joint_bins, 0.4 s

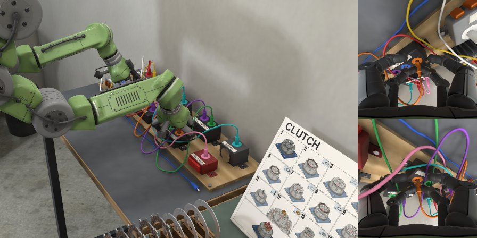R joints 4 -27 61 61 50 -90 -105, 527 -137 64, 36 35 -86, -60 80 7, 36, tips 18 -26 131, 18 26 130, -18 13 145, -18 -9 144. L joints -5 -27 55 72 33 -89 -98, 526 130 66, 42 -14 -90, 60 79 15, 36, tips 18 26 131, 18 -26 130, -18 -7 143, -18 15 146. Torso joints 787. Base. Camera -161 -1246 904, 45 72 -52, 85 -53 1

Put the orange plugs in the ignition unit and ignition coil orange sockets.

128 129 126 127 127 130 126 73 128 128 128 128 128 128 128 128 128 128 128 128 128 129 126 127 127 130 127 74 128 128 128 128 128 128 128 128 128 128 128 128 128 128 128 128
